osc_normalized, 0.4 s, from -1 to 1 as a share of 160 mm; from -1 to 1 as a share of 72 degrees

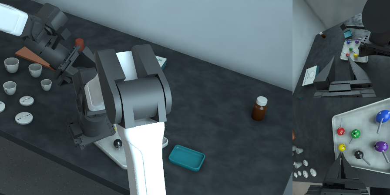R 459 -33 26, 41 26 -87, -54 -70 -46, 3. L 516 14 146, 8 -86 -50, -93 12 -35, 38. Camera -386 -380 852, 76 22 -61, 34 -94 8

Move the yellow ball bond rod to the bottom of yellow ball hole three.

[0.019, 0.011, -0.001, 0.004, -0.012, 0.001, 1.00, 0.000, 0.000, 0.000, 0.000, 0.000, 0.000, 0.00]
